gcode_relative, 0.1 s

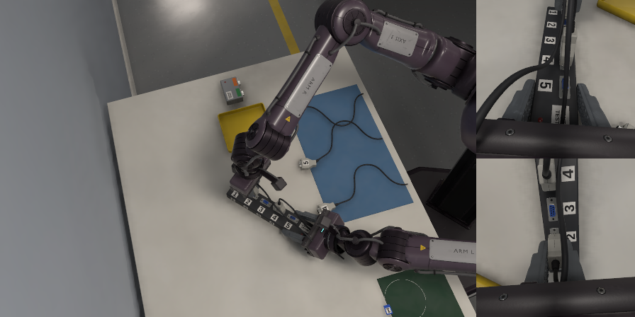R 513 -469 67, 0 1 -100, 100 7 0, 15. L 513 -338 22, 6 -86 -51, -100 -6 0, 50. Camera 900 -115 1236, -33 -33 -88, -61 79 -7

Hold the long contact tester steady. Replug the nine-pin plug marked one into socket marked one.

T1 G91 G1 X0.3 Y-0.4 Z0.9 A0.0 B0.0 C0.0 S0.0
T2 G91 G1 X0.6 Y-0.5 Z2.3 A-0.3 B0.0 C0.0 S39.8
